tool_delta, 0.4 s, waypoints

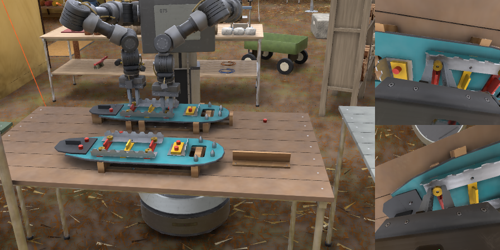R -261 660 1748, 0 100 0, 97 0 -24, 21. L -106 661 1632, 0 100 0, -97 0 24, 21. Base. Camera 734, -1 41 91, 100 3 0

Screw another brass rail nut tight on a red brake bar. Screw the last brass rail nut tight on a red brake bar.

R499499501500500614479 L501500501499500614479 B500500500
